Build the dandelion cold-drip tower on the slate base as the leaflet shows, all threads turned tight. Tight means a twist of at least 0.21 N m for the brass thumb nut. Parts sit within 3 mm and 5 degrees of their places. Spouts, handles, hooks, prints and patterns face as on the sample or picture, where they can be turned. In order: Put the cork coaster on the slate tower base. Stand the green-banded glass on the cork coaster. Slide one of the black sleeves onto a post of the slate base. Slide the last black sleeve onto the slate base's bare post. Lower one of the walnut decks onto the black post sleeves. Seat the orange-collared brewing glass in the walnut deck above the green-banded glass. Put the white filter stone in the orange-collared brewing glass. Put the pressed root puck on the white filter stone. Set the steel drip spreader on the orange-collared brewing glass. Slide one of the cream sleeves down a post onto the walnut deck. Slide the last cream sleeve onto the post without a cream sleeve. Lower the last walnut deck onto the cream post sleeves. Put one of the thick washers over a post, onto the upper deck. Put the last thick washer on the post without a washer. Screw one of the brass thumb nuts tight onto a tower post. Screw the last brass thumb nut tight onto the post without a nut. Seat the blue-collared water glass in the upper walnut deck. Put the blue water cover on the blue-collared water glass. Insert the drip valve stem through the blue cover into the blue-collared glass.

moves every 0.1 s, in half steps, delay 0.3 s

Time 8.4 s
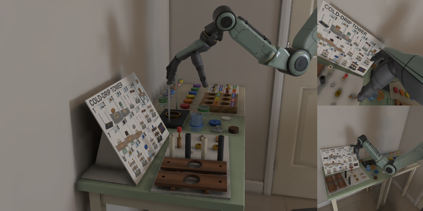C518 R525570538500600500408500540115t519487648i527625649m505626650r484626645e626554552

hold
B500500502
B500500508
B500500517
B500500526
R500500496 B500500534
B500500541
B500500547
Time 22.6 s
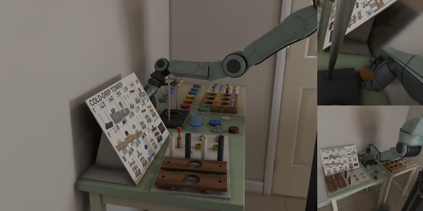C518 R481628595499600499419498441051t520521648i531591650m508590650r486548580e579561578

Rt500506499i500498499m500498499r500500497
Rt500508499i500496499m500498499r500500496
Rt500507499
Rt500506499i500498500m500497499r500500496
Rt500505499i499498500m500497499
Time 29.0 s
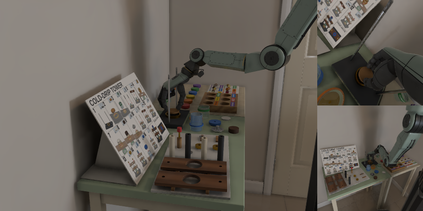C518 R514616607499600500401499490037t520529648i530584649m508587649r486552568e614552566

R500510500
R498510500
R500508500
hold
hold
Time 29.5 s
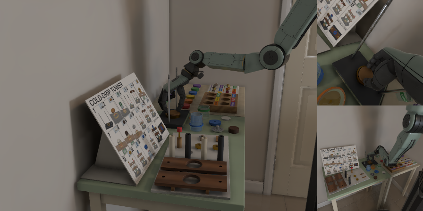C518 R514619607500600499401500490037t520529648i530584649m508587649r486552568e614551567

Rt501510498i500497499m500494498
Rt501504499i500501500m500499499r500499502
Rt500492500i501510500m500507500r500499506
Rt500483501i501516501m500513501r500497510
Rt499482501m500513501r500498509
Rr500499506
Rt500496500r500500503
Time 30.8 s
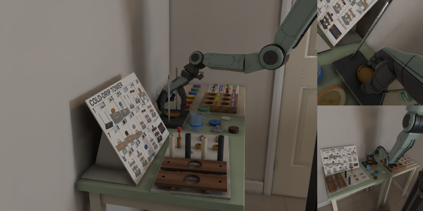C518 R514620607500600499401500490070t519511649i531600650m508601650r486549580e614551567

R531460473500504500500
R556466454500506500500
R576474451500510500500
R590482460500510498500
R598492490500510498500
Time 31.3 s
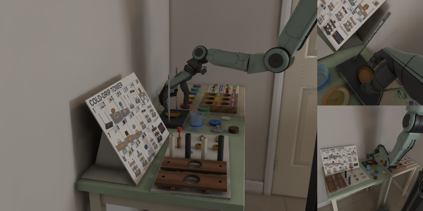C518 R519612603499600500400499492070t519511649i531600650m508601650r486549580e618553563

R595498526500512498500
R582504554498510498500
R565508573498510498500
R545512570500508498500
R528514555500506498500
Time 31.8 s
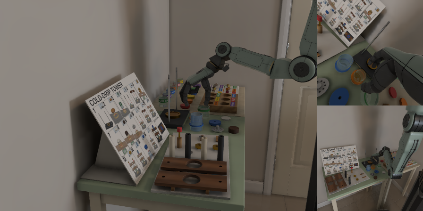C518 R543608601499600500400499502070t519511649i531600650m508601650r486549580e638560550

R513510531
hold
hold
hold
R502518500
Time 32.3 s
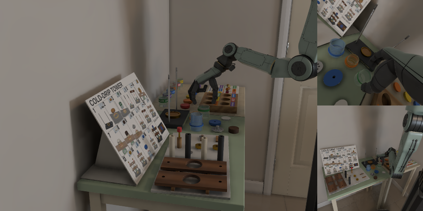C518 R552611615500600499400500507070t519511649i531600650m508601650r486549580e639560553

R500538500502500500500
R500544500
R500536500
R500520500
R500506500
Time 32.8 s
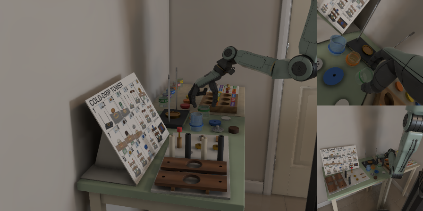C518 R552616615500600500400500507070t519511649i531600650m508601650r486549580e639560553

hold
hold
Rt500504500i500497500m500496500
Rt500506500i500495500m500495500
Rm500495500
Rt500504500i500495500m500495500
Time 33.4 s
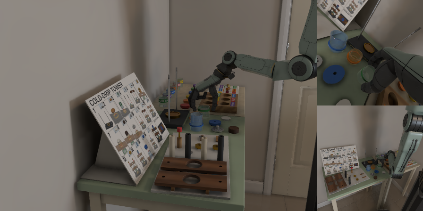C518 R552620615500600500400500507070t519511649i531600650m508601650r486549580e639560553

Rt500504500i500494500m500495500
Rm500495500
Rt500504500i500494500m500495500
Rt500499500i500499500m500495500
Rt500503499i499498499m500499499
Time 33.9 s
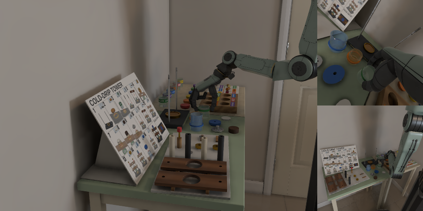C518 R552620615500600500400500507055t520519649i531592650m508592650r486549580e639560553

Rt500510499i499496499m500497499r500500497
Rt501517498i499493499m500495498r500500496
Rm500494498
Rt501516498i499491499m500492498r500500497
Rr500500497
Rr500500497
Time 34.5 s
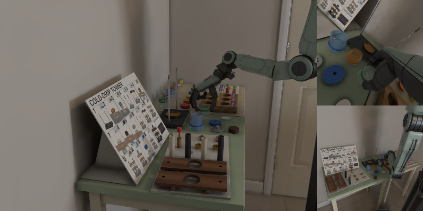C518 R552620615500600500400500507051t519520649i531590650m508590650r486549577e639560553

Rr500501497
Rr500501497
R498490500
R492468500r500501497
R468454497502500500500
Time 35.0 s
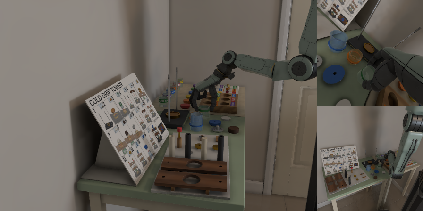C518 R552620615500600500400500507050t519520649i531589650m508590650r486549573e639560553

R436454491504500500500
R415462482r500501498
R407472472502500502500
R405482468500500502500
R407492470
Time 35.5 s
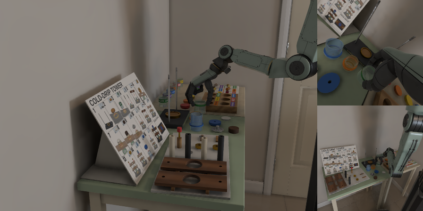C518 R545612614500600502400500507050t519520649i531589650m508590650r486551569e636559555

R419500478496500500500
R437506489
R460508498
R484504501
hold
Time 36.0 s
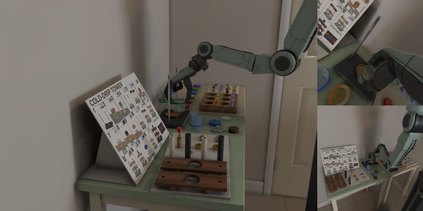C518 R520608606501600501400500508050t519520649i531589650m508590650r486552567e621555560

hold
hold
R498508502496500498500
R498516502
R500516502
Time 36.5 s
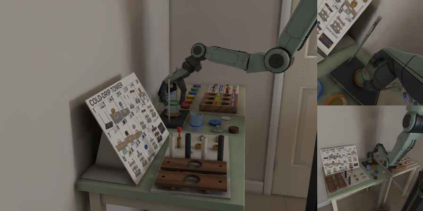C518 R515609606500600501400500508050t519520649i531589650m508590650r486552567e617554562

R502512500498502500500
hold
R500500500500500500500
hold
hold
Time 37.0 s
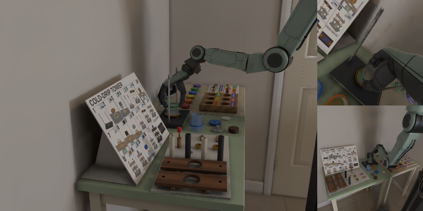C518 R514613606501600498400501508050t519520649i531589650m508590650r486552567e616553563

Rt501512498i500494499m500495499
Rt500504500i500498500m500498500
Rt500499500i500501500m500501500
hold
Ri500501500m500501500
Rt500499500i500501500m500501500
Rt500497500i500503500m500503500
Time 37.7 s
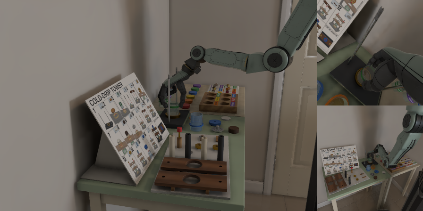C518 R514613606501600498400501508053t519518649i531590650m508591650r486552567e616553563

Rt500494500i499508500m500508500r500499503
Rt500494500i500508500m500508500r500499506
Rt500497500i500506500r500499507
Rr500499507
Rr500499506
R500498500r500498505
R500488500r500499503
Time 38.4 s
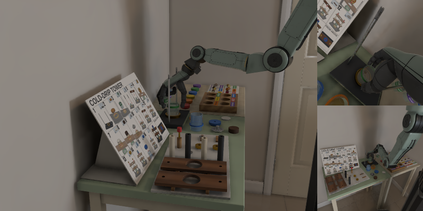C518 R514613606501600498400501508068t519512649i531600650m508600650r486550574e616553563

R500474500
R500464500
R500464500
R500478500
R500492500
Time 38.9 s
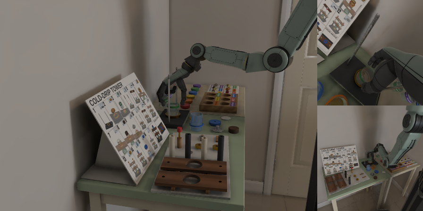C518 R514609606501600498400501508069t519512649i531600650m508600650r486548580e616553563

hold
hold
R502470498498504500500t500501500i500499500m500498500
R504438498496510500500t500505500i500495500m500495500
R510416492494516502500t500508500i500492500m500492500
R515408485492518502500t500511500i500490500m500490500
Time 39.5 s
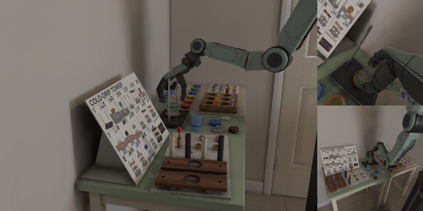C518 R514605607501600498400501508069t519512649i531600650m508600650r486548580e616553563

R523408475490520504500t500511500i500489500m500489500
R528412465490522504500t500510500i500493500m500490500
R536426448490524506500t500503500i500494500m500495500
R539440434490524506500t500503500i500496500m500497500
R541460420488526507500t500502499i500497499
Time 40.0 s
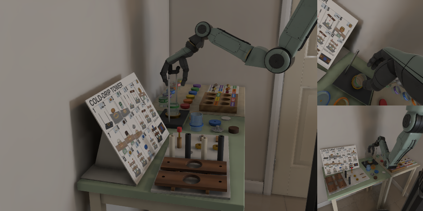C518 R517583603497600492403499523046t519523649i531589650m508588650r486548580e618554561

R538476410488526509500t501509498i499495499m500495499r500500498
R536494406488526509500t500502500i500499500m500499500r501500500
R534506404488526509500t500503500i500498500m500499500r500500499
R532516405488524509500t500497501i500502500m500502500r500500501
R530522405488524509500
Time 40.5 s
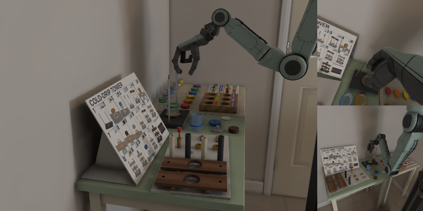C518 R527568584487598485411495546031t520531648i531581650m508581650r486548579e630559551

R528528407488522507500m500501500
R526530411488522507500
R522532415490522508500
R520534419490520508500
R523534421490520506500
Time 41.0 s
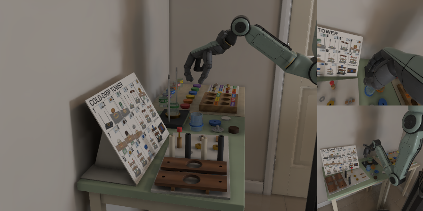C518 R536572558475595480425494566032t520531649i530582650m508582649r487548580e651561541

R523534421490520506500
R521536421490520508500
R521540421490520508500
R521540421490520506500
R521538421490520506500
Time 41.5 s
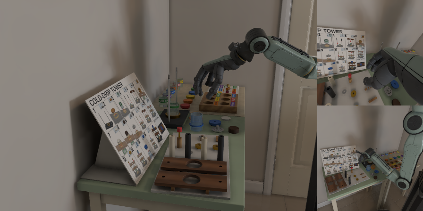C518 R541581535463591479441495581032t520531649i530582650m508582650r487548580e663560544

R522540419492520506500
R524542417492520506500
R522542419490522504500
R519538431492518504500
R514528449494512502500
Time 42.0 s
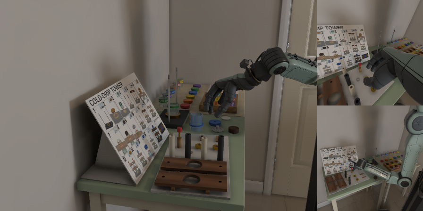C518 R547592513452586482459496591032t520531649i530582650m508582650r487548580e659561548

R507516472496508500500
R502506492
R500500500
hold
R500502500
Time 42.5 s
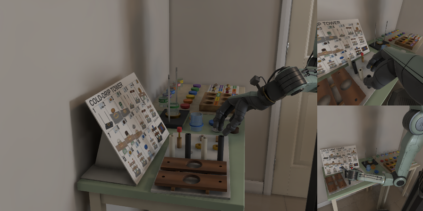C518 R552600497445582486473499596032t520530649i530582650m508582650r487548580e651561542

R500516500
R500534500500498498500
R500544500
R500542500
R500528500
